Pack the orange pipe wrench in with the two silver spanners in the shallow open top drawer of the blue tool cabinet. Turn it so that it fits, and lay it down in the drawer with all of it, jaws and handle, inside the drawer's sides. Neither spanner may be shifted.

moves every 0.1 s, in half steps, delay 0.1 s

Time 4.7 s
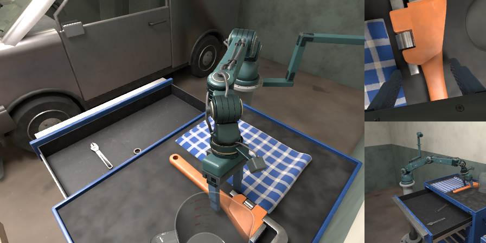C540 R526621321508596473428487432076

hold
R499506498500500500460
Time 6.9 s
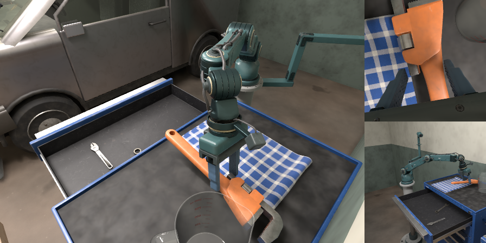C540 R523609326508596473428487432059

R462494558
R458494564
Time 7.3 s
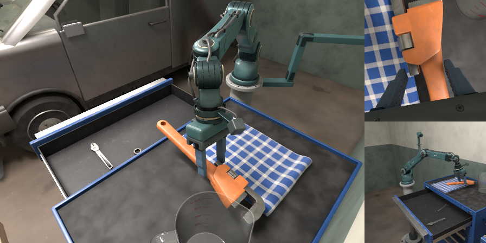C540 R515609338508596473428487432059

R459494561498522499500
R457494562498532499500
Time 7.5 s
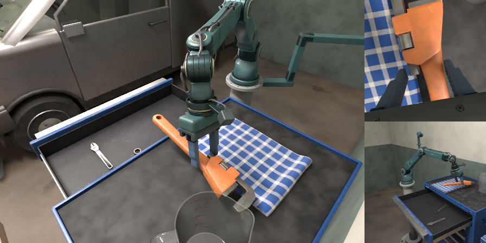C540 R511609344507596472425487435059

R457494560495538497500
R457492562495540497500
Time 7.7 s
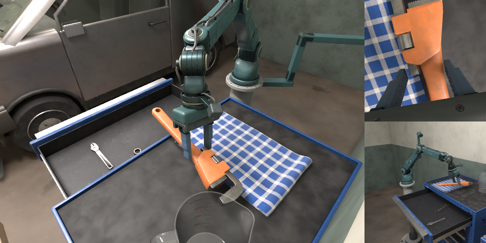C540 R507609349504596471418487444059

R457492562495542497500
R457492562497542497500
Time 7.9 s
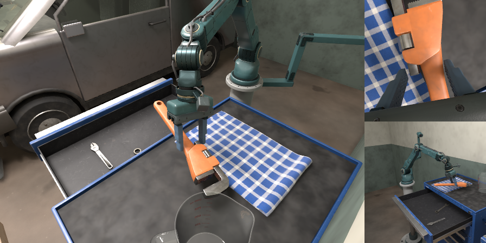C540 R503609355501595469411487457059

R457494562497542497500
R457494562495540497500
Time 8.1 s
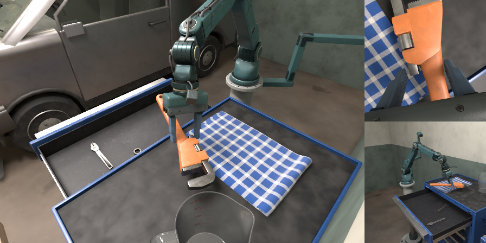C540 R499608361497595468405487470059

R457494562495540497500
R457494562495540497500
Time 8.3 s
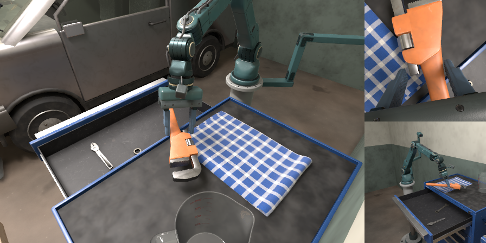C540 R495608367494594468402488483059

R457494562495542497500
R458494564496542499500
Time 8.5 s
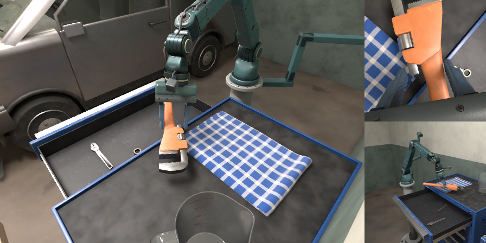C540 R490608373490594468401489497059

R457492562496542499500
R457494562497540497500
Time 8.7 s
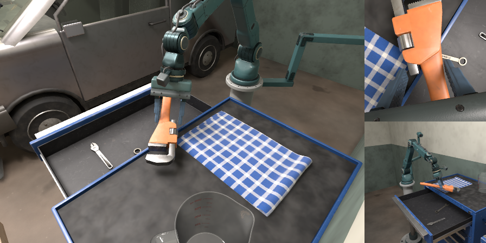C540 R486608379486594468401489512059

R457496562495540497500
R458498564495542497500
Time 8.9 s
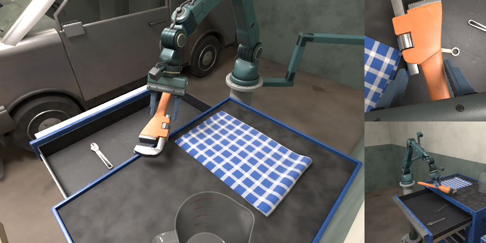C540 R483608384484594469403490522059

R458500564496542499500
R458504564496542499500
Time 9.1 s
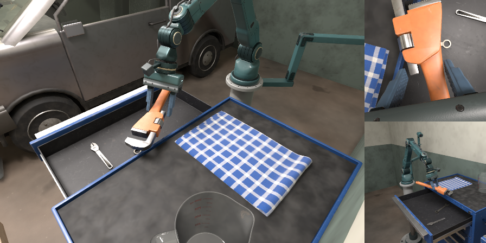C540 R478608392480593471408492539059

R460508563498540499500
R460512563496540499500
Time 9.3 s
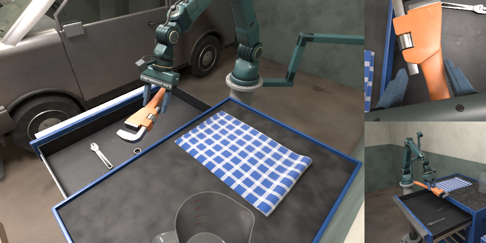C540 R474609398476593473415493552059

R459516561496540499500
R461524559496536499500
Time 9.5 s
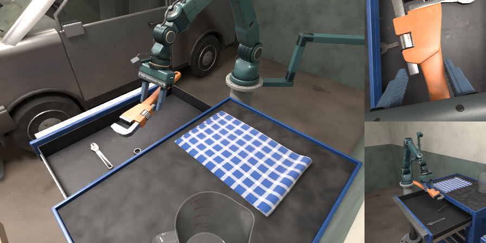C540 R470611404474593475423495563059

R464530556498528499500
R467544551
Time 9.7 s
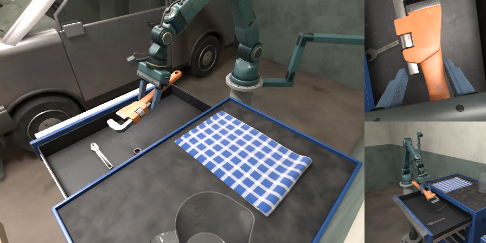C540 R466614409471593478431496572059

R470556548500506500500
R475572538
